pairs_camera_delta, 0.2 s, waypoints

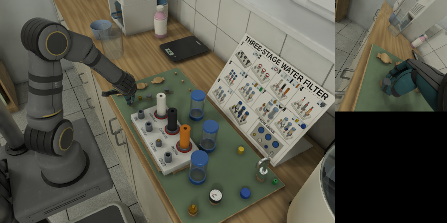R -155 -44 1124, 1 69 72, 4 -72 69, 17, tips 13 24 104, 18 54 106, 3 53 105. Base. Camera 822, -1 -69 -72

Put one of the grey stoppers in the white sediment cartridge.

position x=+0 y=-5 z=-5 grip=-17 thumb thumb_x=+1 thumb_y=+14 thumb_z=-4 index index_x=-1 index_y=-11 index_z=-3 middle middle_x=+0 middle_y=-2 middle_z=-1
